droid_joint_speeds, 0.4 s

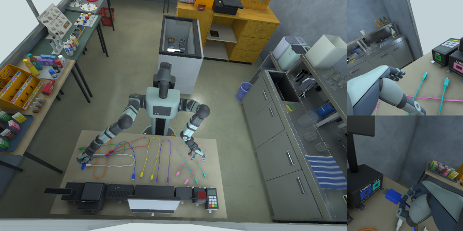R joints 118 -1 -48 97 -11 8 91, 535 -537 107, 49 1 -87, 0 -100 -1, 0, tips 15 30 91, 16 44 92, 6 38 54, -9 36 47. L joints 142 11 20 128 60 5 97, 462 312 134, 42 0 -91, 0 -100 0, 81, tips 13 10 103, 18 -89 104, 3 -89 105, -11 -90 102. Torso joints 690. Base. Camera 864 -17 1336, -55 9 -83, -2 99 12

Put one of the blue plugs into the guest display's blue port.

[-0.06, 0.03, 0.02, -0.09, 0.02, -0.05, 0.02, 1.00, 0.000, 0.000, 0.000, 0.000, 0.000, 0.000, 0.000, 0.000, 0.000, 0.000, 0.000, 0.000, 0.00, -0.01, 0.00, -0.01, 0.00, -0.01, 0.00, 0.00, 0.000, 0.000, 0.000, 0.000, 0.000, 0.000, 0.000, 0.000, 0.000, 0.000, 0.000, 0.000, 0.000, 0.000, -0.001, -0.001]
